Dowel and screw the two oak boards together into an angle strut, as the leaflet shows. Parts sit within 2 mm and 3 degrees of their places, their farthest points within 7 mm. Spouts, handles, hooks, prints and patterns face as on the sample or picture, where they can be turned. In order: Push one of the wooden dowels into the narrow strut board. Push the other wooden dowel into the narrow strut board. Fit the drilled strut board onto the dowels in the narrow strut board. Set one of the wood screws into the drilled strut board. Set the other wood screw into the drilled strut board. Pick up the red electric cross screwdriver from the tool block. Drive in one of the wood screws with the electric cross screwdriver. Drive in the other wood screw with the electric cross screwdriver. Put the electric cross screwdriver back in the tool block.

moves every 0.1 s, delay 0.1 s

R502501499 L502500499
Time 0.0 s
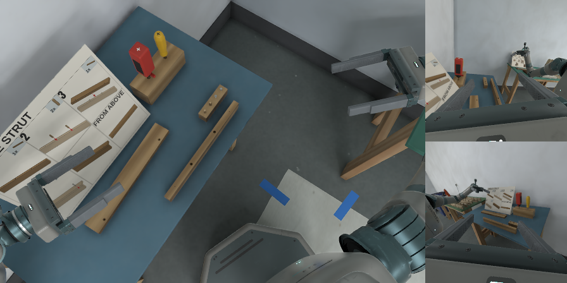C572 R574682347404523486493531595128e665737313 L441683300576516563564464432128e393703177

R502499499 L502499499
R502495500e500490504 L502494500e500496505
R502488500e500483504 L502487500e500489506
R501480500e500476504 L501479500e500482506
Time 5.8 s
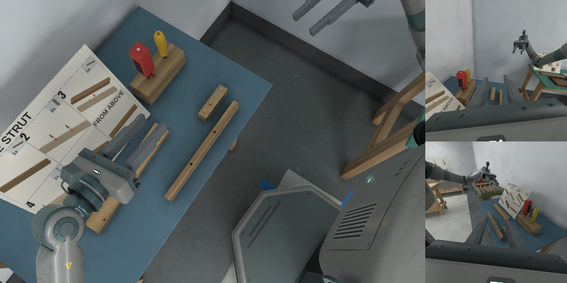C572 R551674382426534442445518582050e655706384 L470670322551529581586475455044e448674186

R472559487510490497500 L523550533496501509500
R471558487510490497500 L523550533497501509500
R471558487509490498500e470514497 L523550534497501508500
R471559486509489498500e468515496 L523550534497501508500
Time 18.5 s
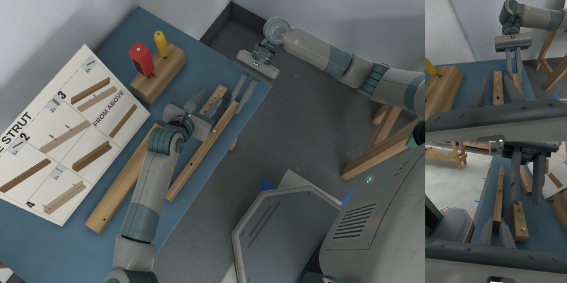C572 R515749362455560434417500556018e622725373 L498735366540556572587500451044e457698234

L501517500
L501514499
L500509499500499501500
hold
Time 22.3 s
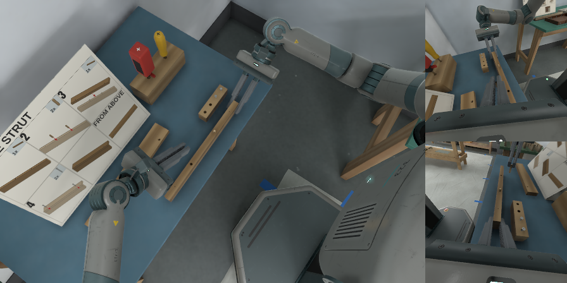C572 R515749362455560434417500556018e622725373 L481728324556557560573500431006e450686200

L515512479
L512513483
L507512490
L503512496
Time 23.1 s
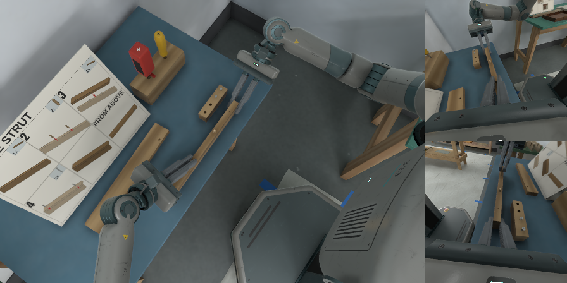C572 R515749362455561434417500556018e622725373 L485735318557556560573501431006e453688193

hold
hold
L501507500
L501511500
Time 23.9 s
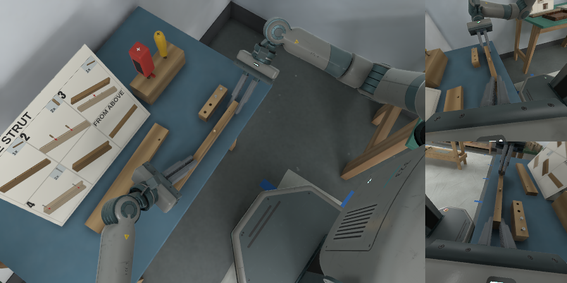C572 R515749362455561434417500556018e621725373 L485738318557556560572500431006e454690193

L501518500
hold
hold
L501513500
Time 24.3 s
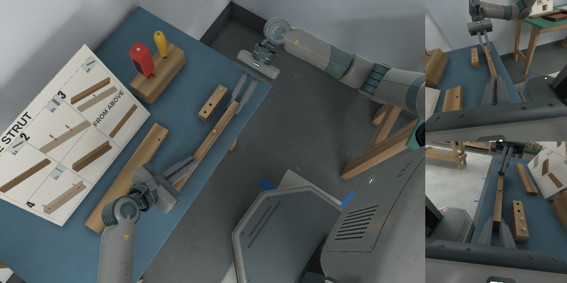C572 R515749362455561434417500556018e621725373 L485739318558555561572500431006e455691193

L501509500
L501506500
L501502500498499502516
hold
L501501500499500501500
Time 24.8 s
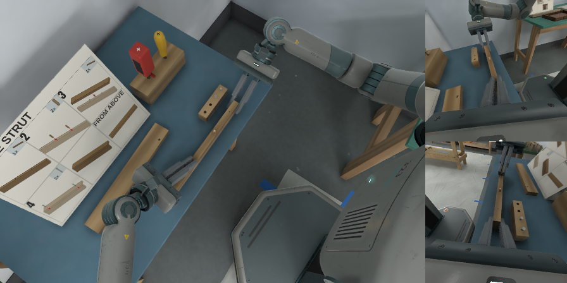C572 R515749362455560434417500556018e621725373 L485739318557556560573500431011e454691193

hold
hold
hold
hold
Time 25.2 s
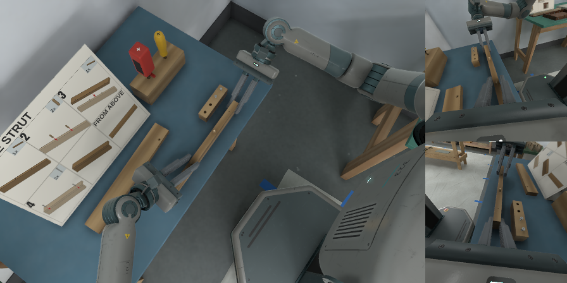C572 R515749362455560434417500556018e621725373 L485739318557557560573500431022e454690193

L501495499
L499489499
L488486498500498500500
L474489497500496500500e493487495
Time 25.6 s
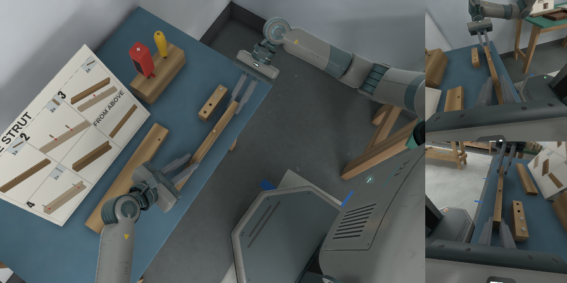C572 R515749362455560434417500556018e622725373 L484736318556557560573500432022e453689193

L457497496499493500500e495488493
L444504495499491501540
L437508494499490501540
L436510493499489501531
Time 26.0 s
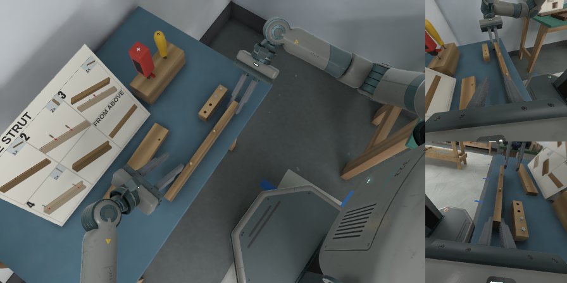C572 R515749362455561434417500556018e622725373 L467736316550558565579500439062e452685191

L439510494500490501500
L445509494500491501500
L457507496500493501500
L471505497499495501500
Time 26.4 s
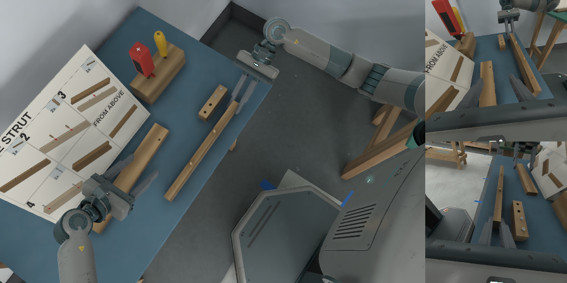C572 R515749362455560434417500556018e622725373 L447738314543558569585500448074e452685190

L485503499
hold
L499501500500499500500
hold
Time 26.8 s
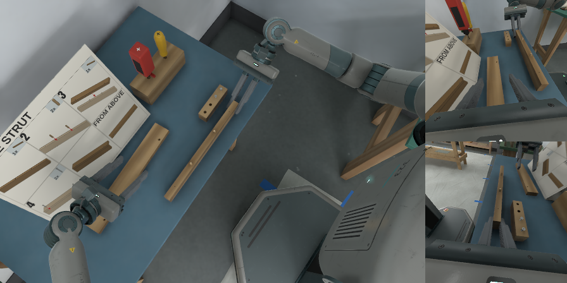C572 R515749362455560434417500556018e622725373 L443739314541559570586500450074e452685191

hold
hold
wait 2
L499503498
L495507496500501500500
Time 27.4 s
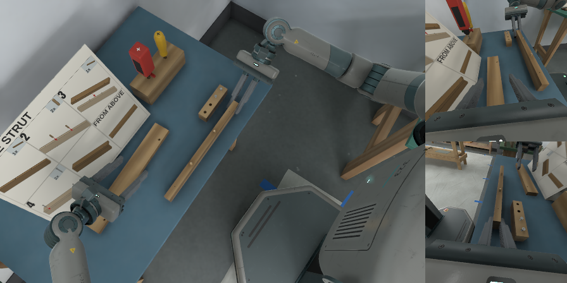C572 R515749362455560434417500556018e622725373 L443739314541558570587500450074e452685191

L491512495
L490516495501501500500
L492519496501501501500
L496520497
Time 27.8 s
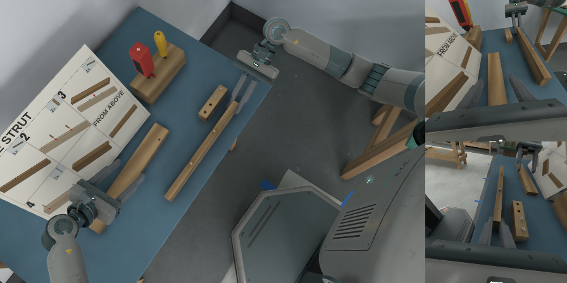C572 R515749362455561434417500556018e622725373 L439743312542558570586500449074e452686192

L499518499
L500515499
L501509500
L501504500
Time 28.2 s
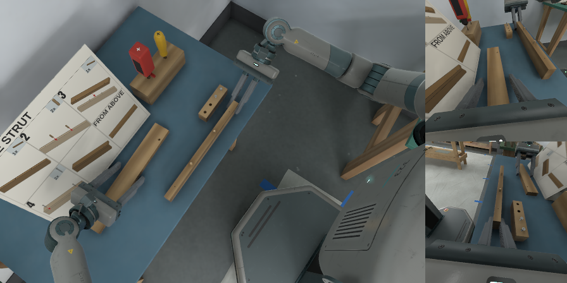C572 R515749362455561434417500556018e622725373 L439749312542558570586500449074e453689194

hold
L501501500500500500460
L501501500500500500460
L501500500500500500460
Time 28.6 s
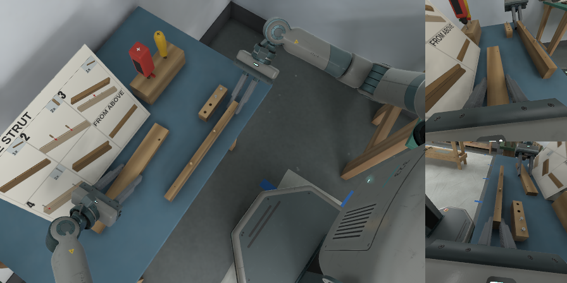C572 R515749362455561434417500556018e622725373 L439750312542558570586501449049e454690194

L501500500500500500490
L501500500500500500490
L501500500500500500490
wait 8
L501494500
L501487500
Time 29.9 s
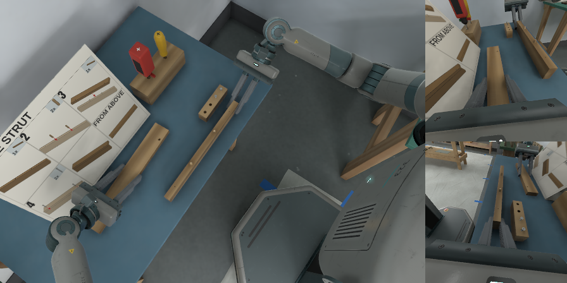C572 R515749362455561434417500556018e622725373 L439749312542558570586500449049e454690194

L505477501
L511471504
L524466508501501499500
L537465513
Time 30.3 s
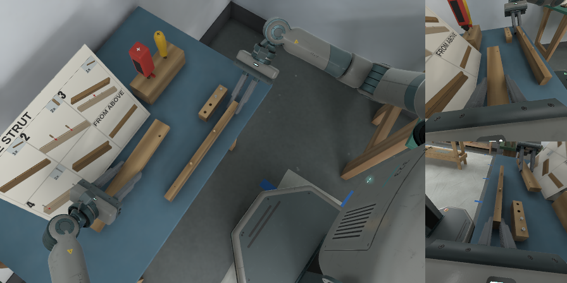C572 R515749362455561434417500556018e622725373 L442740313542558570586500449049e452686191

L547467517501502499500
L553471520501502499500
L555476521500503499500e494493508
L558480523
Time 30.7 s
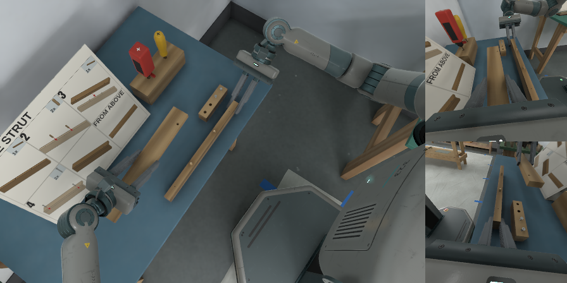C572 R515749362455561434417500556018e622725373 L457731319543557570585500447049e451684190

L558482523500502500500
L558486523500502501500
L556492522500503501500
L553500521
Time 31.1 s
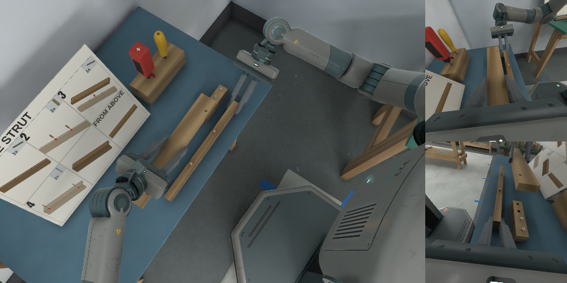C572 R515749362455561434417500556018e622725373 L477725327544558568584500446049e449683195

L541509517501502500500
L528516511
L515520505
L507518501
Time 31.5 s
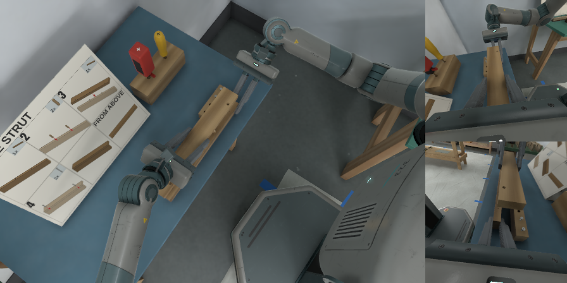C572 R515749362455561434417500556018e621725373 L490729333545558568583501444049e451688203

L502512500
hold
hold
hold
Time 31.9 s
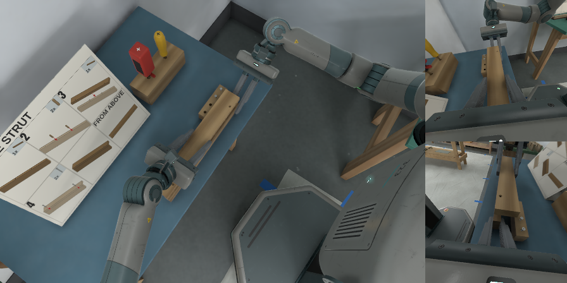C572 R515749362455561434417500556018e622725373 L491732333545558568583501444049e451690203

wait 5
L501503500
L501506501
L502509501
L501509500
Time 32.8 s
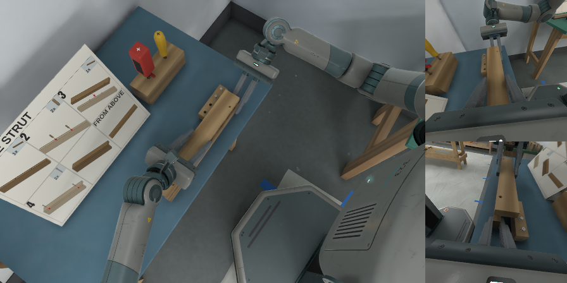C572 R515749362455561434417500556018e622725373 L491733334546558568583501444049e452690203

L501509500
L500509499
L501508500
L501507500
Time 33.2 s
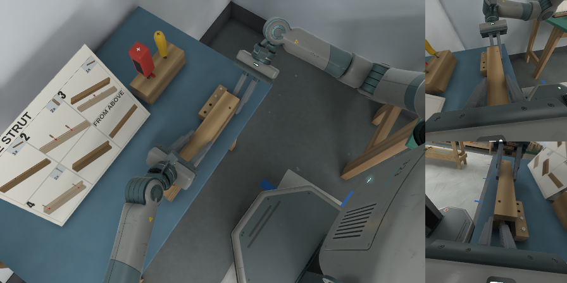C572 R515749362455561434417500556018e622725373 L491736334546558568583501444049e453692204

L501506500
hold
hold
L501507500
L501511500
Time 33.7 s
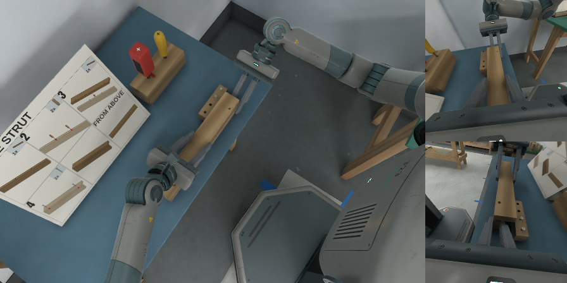C572 R515749362455561434417500556018e621725373 L491737334546558568583501444049e453692204

L501515500
L501519500
L501521500
L501524500e503507501
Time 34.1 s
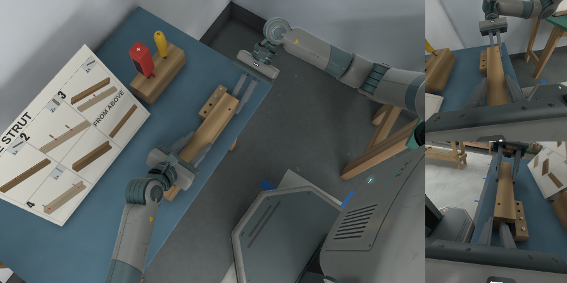C572 R515749362455561434417500556018e621725373 L491738334546557568583501444049e453693204

hold
hold
hold
L501524499
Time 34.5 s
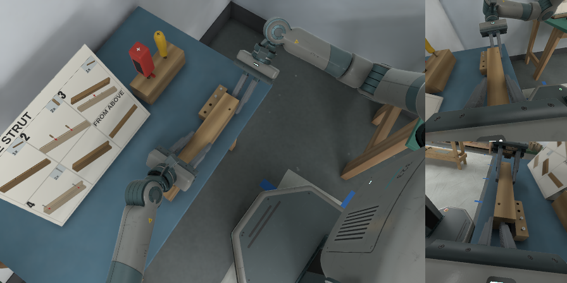C572 R515749362455561434417500556018e621725373 L491739334547555569583501443050e453693203

hold
hold
L501518499
L501512499
L501506499
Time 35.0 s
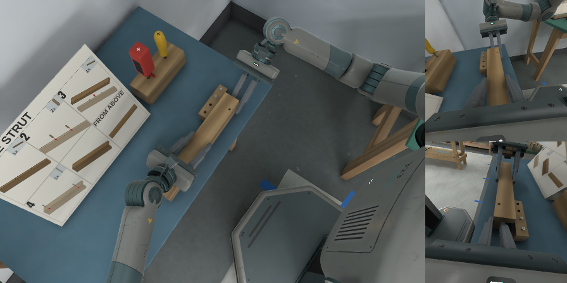C572 R515749362455561434417500556018e621725373 L491739334547555569583501443049e453693203

L501502500497499503520
L501501500
L501499500
hold
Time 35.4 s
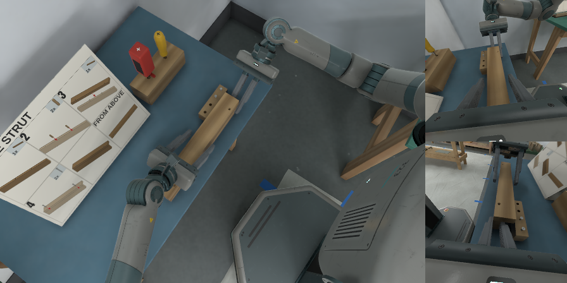C572 R515749362455561434417500556018e621725373 L491739334545557568583501444069e453693204

L501500498
hold
hold
hold
hold
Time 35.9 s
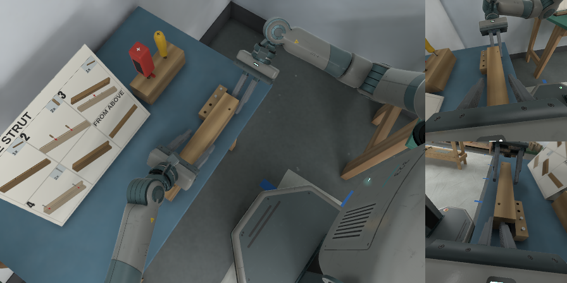C572 R515749362455561434417500556018e622725373 L491738334545558568583501444069e453692204

hold
L500502499
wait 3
L501494500
L502487501500501500500
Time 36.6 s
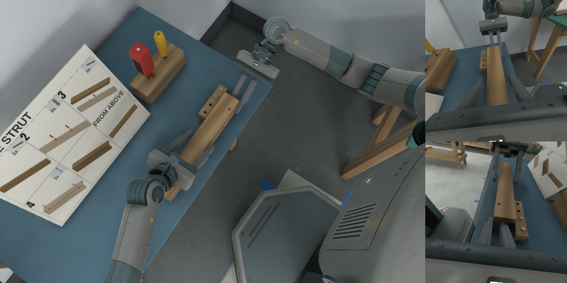C572 R515749362455561434417500556018e622725373 L491738334545558568583501444069e453692203

L504477510500502499500
L507472522500504499500
R502501498 L512475538500507499500
R504500497 L517482549500510500474
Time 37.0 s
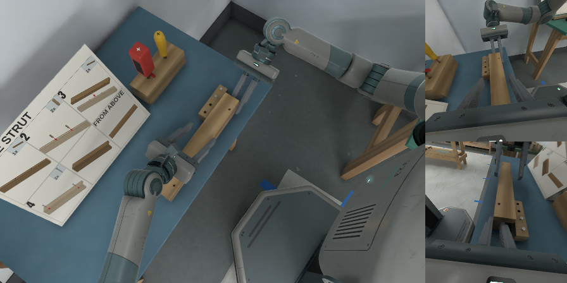C572 R515749362455561434417500556018e622725373 L493730340548558566581500441069e450690211

R506500496 L521494556500511500500
R507500495 L522505558500511501500
R507500495 L520512556500510501500
R506501496 L517514551500509501500
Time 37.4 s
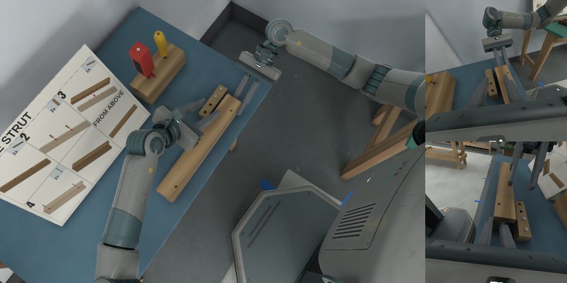C572 R517749360455561434417500556018e624725372 L500729360557558559572500430043e453692236

R504501497 L513512539500507500500
L509509526500505500500
L505505513
hold
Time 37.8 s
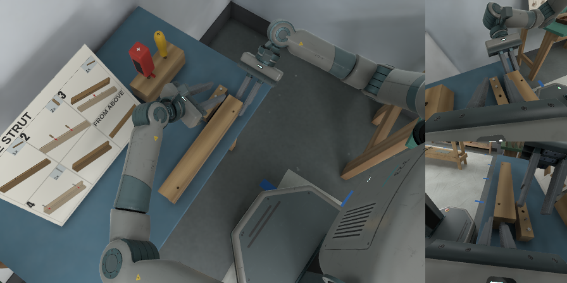C572 R518749360455561434417500556018e625725372 L503733372561558554566500425043e457693250

hold
hold
hold
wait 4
L500506499
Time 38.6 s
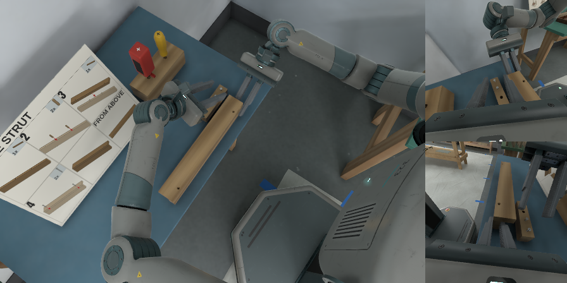C572 R518749360456561434417500556018e625725372 L503733372561558554566500425043e457693250

L500511499
L500516499499500500500
L500517500
L500517499
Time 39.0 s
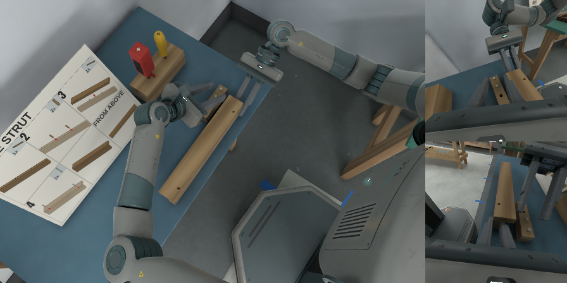C572 R518749360456561434417500556018e625725372 L503736372561558554566500425043e458694250

L501514499
L500509499
hold
hold
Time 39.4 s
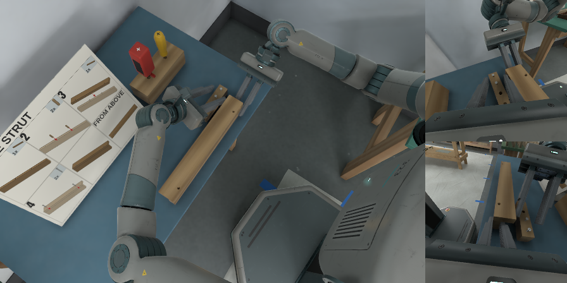C572 R518749360456561434417500556018e625725372 L503741372561558554566500425043e460696251

hold
L501501499500500500460
L501500499500500500460
L501500499500500500460
L500500499500500500489
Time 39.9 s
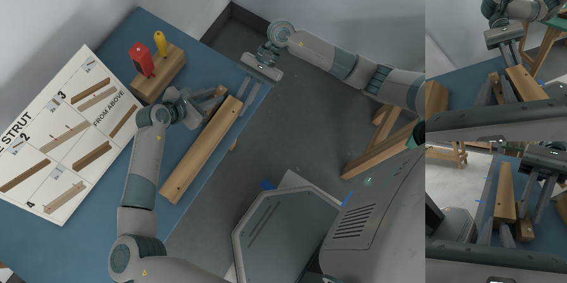C572 R518749360456561434417500556018e625725372 L503741372561558554566499425006e460696251

hold
hold
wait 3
L501495500
L501488500
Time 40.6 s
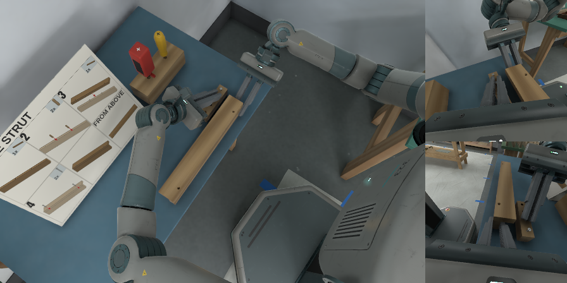C572 R518749360456561434417500556018e625725372 L503740372561558554566499425006e460696251

L501477499
L501468498
L504461495500502500500
L509460492500504500500
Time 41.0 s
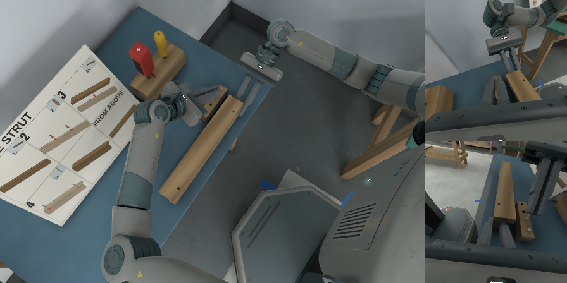C572 R518749360456561434417500556018e625725372 L503732372561559554566500425006e458693250

L516467486500509500500
L521477482500513499500
L520488482500512499500
L515496486500509499500
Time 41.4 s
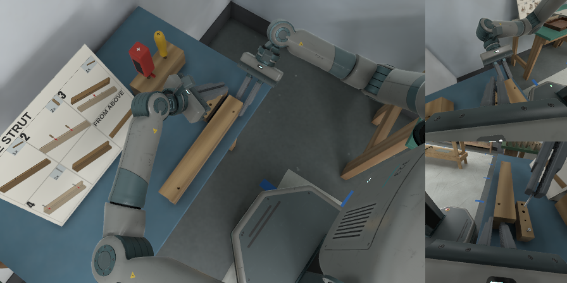C572 R518749360456561434417500556018e625725372 L509721366567558546557499418006e454687251

L509499492501505500500
hold
L502501499500501500500
L501501499
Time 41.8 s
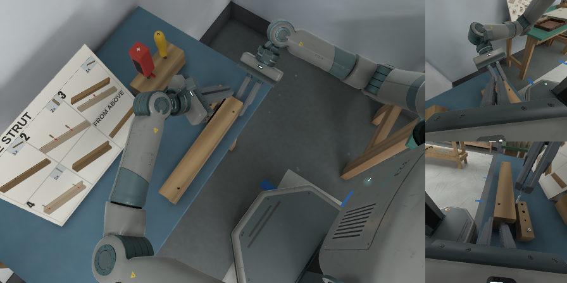C572 R518749360456561434417500556018e625725372 L511721365569558543553500415006e454688251

hold
hold
hold
hold
hold
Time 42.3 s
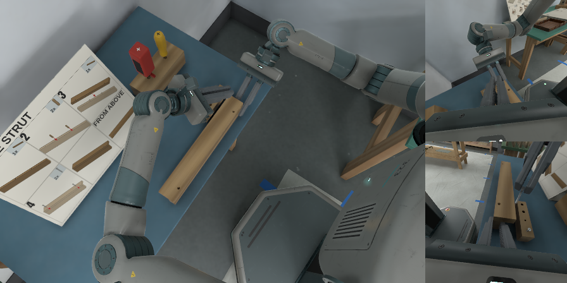C572 R518749360456561434417500556018e625725372 L512721364569558543553499415006e454687251

hold
hold
L503502495
L507505489
L512508481501500501500e497503485
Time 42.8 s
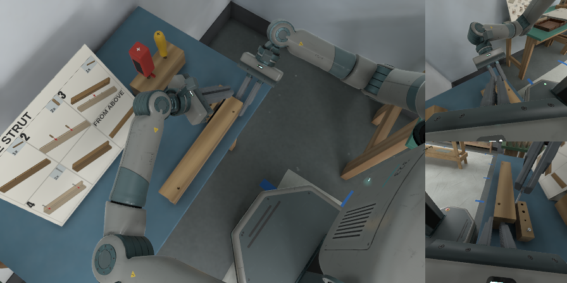C572 R518749360456561434417500556018e625725372 L512721364569558543553499415006e454688251

L514511477e497504481
L512512481
L507513488
L504514495
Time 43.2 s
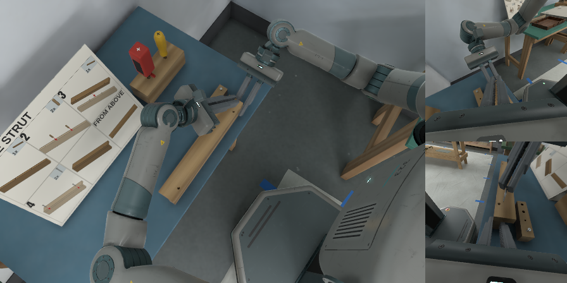C572 R518749360456561434417500556018e625725372 L516724358569558543553501415006e454689245

L502515498
L501515499
L500514499
hold
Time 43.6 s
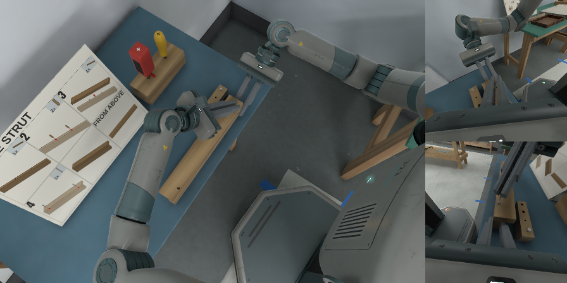C572 R518749360456561434417500556018e625725372 L517729357569558543553501415006e455692244

hold
hold
hold
hold
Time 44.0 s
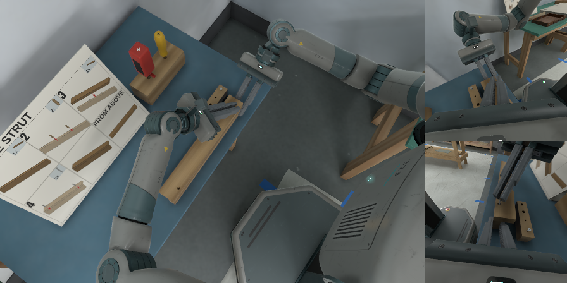C572 R518749360456561434417500556018e625725372 L516731357569558543553501415006e455693244

L500501499500500500514
hold
hold
hold
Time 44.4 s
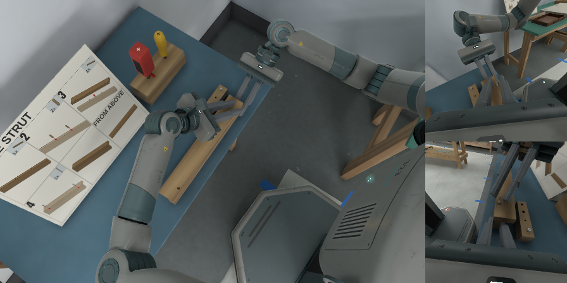C572 R518749360456561434417500556018e625725372 L516731356569558543553501415020e455693243

hold
hold
hold
L501496500
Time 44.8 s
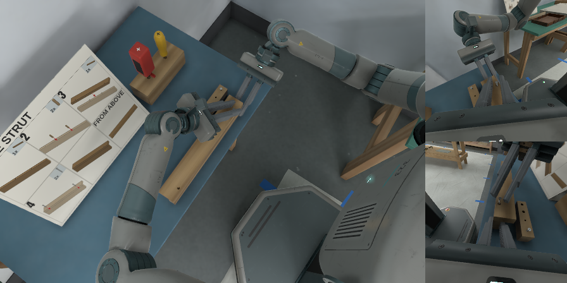C572 R518749360456561434417500556018e625725372 L516731356569558543553500415020e455693243

L500490501
L497482506500499500500
L493479513500497500500
L484486525500493500500
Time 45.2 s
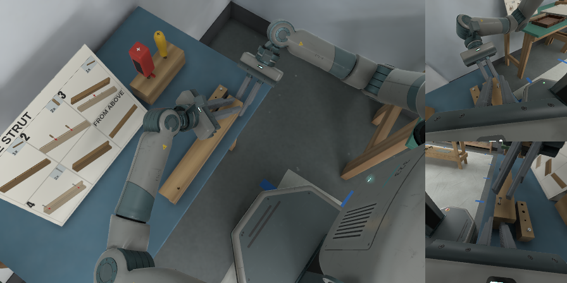C572 R518749360456561434417500556018e625725372 L516727358569558544553500415020e455691244

L477499533500490500524
L474514533500489500500
L477523527500490500500
L484523518501493500500
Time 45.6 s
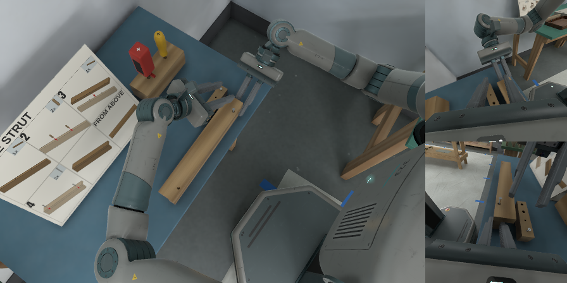C572 R518749360456561434417500556018e625725372 L508727368564558550562500422044e455689249

L490518511501495501500
L496510505
hold
hold
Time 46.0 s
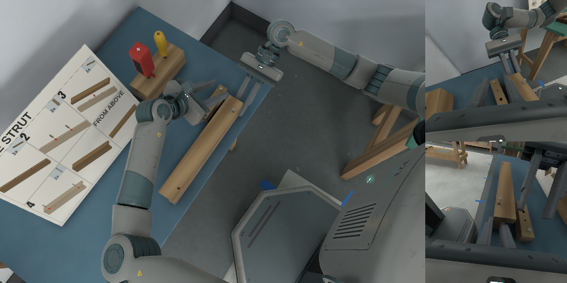C572 R518749360456561434417500556018e625725372 L505733372561558554566501425044e458692251

hold
hold
hold
hold
